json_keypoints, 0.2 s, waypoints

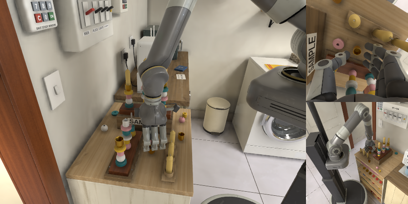R 393 335 65, 0 0 -100, -86 51 0, 40, tips 0 -33 176, 30 30 178, 0 31 178, -30 31 178. Base. Camera -44 728 564, 65 -59 -48, -66 -75 2
{"arm": {"points": [393.1, 335.5, 185.2, 418.6, 320.0, 65.1, 366.9, 350.7, 65.2], "thumb": [0.0, -32.6, 175.9], "index": [30.3, 30.1, 178.2], "middle": [0.0, 30.8, 178.3], "ring": [-30.3, 30.6, 177.9]}, "base": [0.0, 0.0, 0.000]}

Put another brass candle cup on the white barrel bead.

{"arm": {"points": [393.5, 334.7, 170.0, 418.4, 319.9, 49.9, 368.0, 349.3, 50.1], "thumb": [0.0, -31.6, 175.9], "index": [30.3, 29.1, 178.2], "middle": [0.0, 29.9, 178.3], "ring": [-30.3, 29.6, 177.9]}}
